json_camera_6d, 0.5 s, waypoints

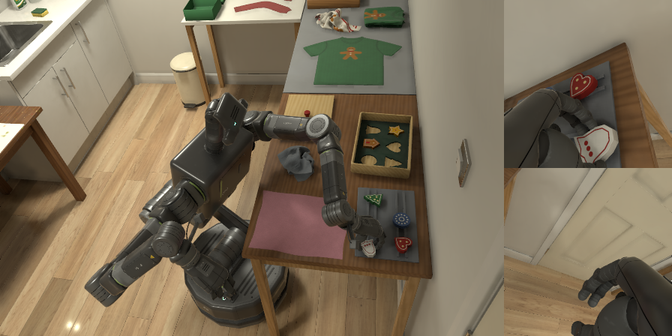R -86 332 1154, 13 69 72, 86 27 -42, 25, tips 15 26 125, 24 67 126, 6 67 125, -10 40 66, -21 39 59. L 383 255 1359, 14 68 72, -98 21 -2, 38, tips 15 -19 125, 24 -71 126, 6 -71 126, -10 -40 66, -21 -39 60. Base. Camera 1232, -14 -68 -72
{"right": {"position": [-0.086, 0.332, 1.154], "rotation": [0.486, -0.675, 0.556, 0.864, 0.274, -0.422], "gripper": 0.025, "thumb": [0.015, 0.026, 0.125], "index": [0.024, 0.067, 0.126], "middle": [0.006, 0.067, 0.125], "ring": [-0.010, 0.040, 0.066], "little": [-0.021, 0.039, 0.059]}, "left": {"position": [0.383, 0.255, 1.359], "rotation": [0.165, 0.698, -0.697, -0.977, 0.213, -0.018], "gripper": 0.038, "thumb": [0.015, -0.019, 0.125], "index": [0.024, -0.071, 0.126], "middle": [0.006, -0.071, 0.126], "ring": [-0.010, -0.040, 0.066], "little": [-0.021, -0.039, 0.060]}, "base": [0.000, 0.000, 0.000]}

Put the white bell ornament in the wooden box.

{"right": {"position": [-0.086, 0.332, 1.154], "rotation": [0.486, -0.675, 0.556, 0.864, 0.274, -0.422], "gripper": 0.026, "thumb": [0.015, 0.027, 0.124], "index": [0.024, 0.067, 0.126], "middle": [0.006, 0.067, 0.125], "ring": [-0.010, 0.040, 0.065], "little": [-0.021, 0.039, 0.059]}, "left": {"position": [0.381, 0.246, 1.350], "rotation": [0.165, 0.699, -0.696, -0.977, 0.213, -0.018], "gripper": 0.021, "thumb": [0.016, -0.035, 0.122], "index": [0.023, -0.063, 0.124], "middle": [0.006, -0.065, 0.124], "ring": [-0.010, -0.040, 0.061], "little": [-0.020, -0.039, 0.055]}, "base": [0.000, 0.000, 0.000]}
